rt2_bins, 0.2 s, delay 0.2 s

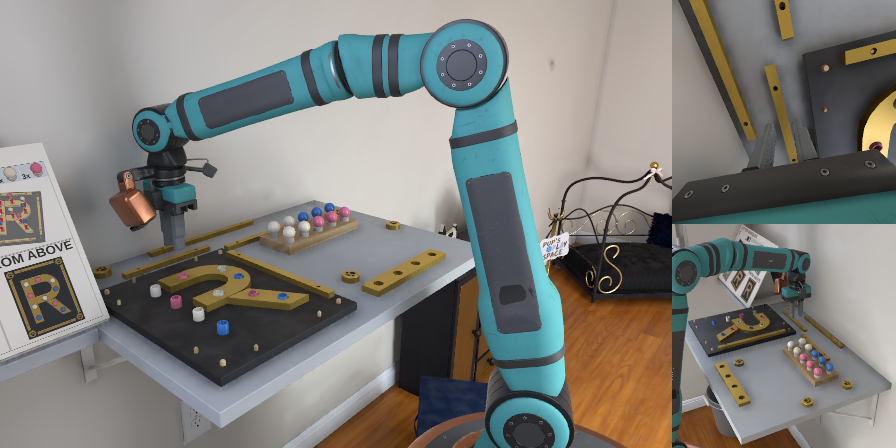R 732 169 42, 0 0 -100, -99 15 0, 24. Camera -68 849 437, 50 -80 -33, -85 -53 1

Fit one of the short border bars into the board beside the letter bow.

0 129 128 117 128 128 128 199
